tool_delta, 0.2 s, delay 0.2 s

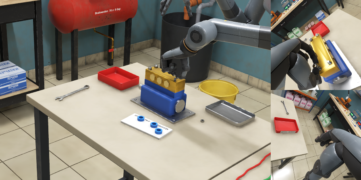R 207 525 1915, 0 100 0, -100 0 3, 96, tips 17 -13 122, 29 106 123, 6 107 125, -18 107 121. L 172 634 1463, 0 100 0, 73 0 -68, 2, tips 17 -32 107, 25 -56 109, 6 -45 66, -13 -41 60. Base. Camera 787, 2 43 90, 100 -5 0

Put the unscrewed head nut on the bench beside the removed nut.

R500500500 L500501495500500500498t501497499i500503499m500500500r500500500 B500500500
